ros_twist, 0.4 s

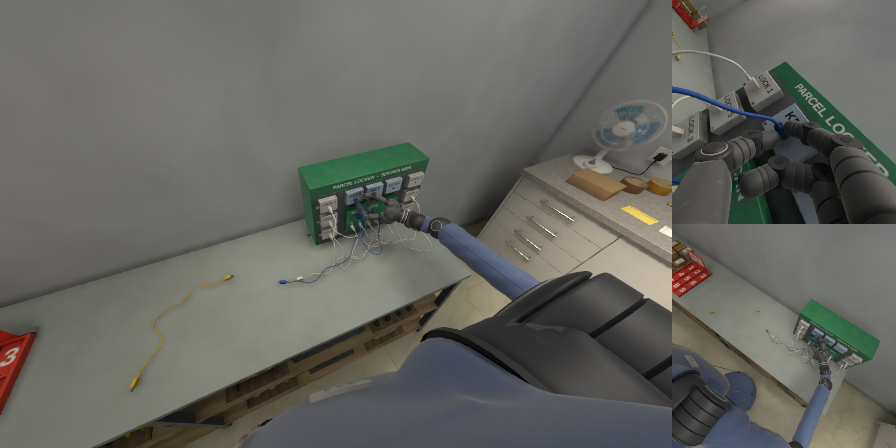R 767 -436 269, 69 71 15, 32 -48 82, 0, tips 0 -16 172, 15 9 176, -15 -25 119. Base. Head -24 47. Camera 126 -42 926, 62 -27 -73, -40 -92 0

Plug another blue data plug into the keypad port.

twist: {linear: {x: 0.000, y: 0.000, z: 0.000}, angular: {x: 0.00, y: 0.00, z: 0.00}}
gripper: {position: 0.006}
thumb: {thumb_x: 0.000, thumb_y: -0.067, thumb_z: 0.007}
index: {index_x: 0.000, index_y: 0.083, index_z: 0.036}
middle: {middle_x: 0.000, middle_y: 0.000, middle_z: 0.000}
cmd_vel: {linear: {x: 0.000, y: 0.000}, angular: {z: 0.000}}
head: {pan: 0.00, tilt: 0.00}
